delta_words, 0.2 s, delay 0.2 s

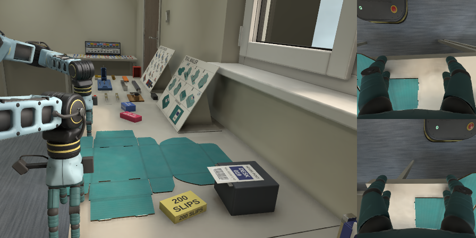R -205 377 481, 2 100 -6, -24 7 97, 112, tips 19 -66 131, 19 67 131, -19 66 131, -19 -66 131. L -331 377 979, -2 100 7, -25 -7 97, 112, tips 19 66 131, 19 -66 131, -19 -67 131, -19 66 131. Base. Camera 397, 2 31 95, 100 -6 0

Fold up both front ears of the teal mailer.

R left 3 up 26 away 13t500500500i500500500m500499501r500500500 L right 3 up 26 near 14 tipaway 0i500499500m500500500 B500500500
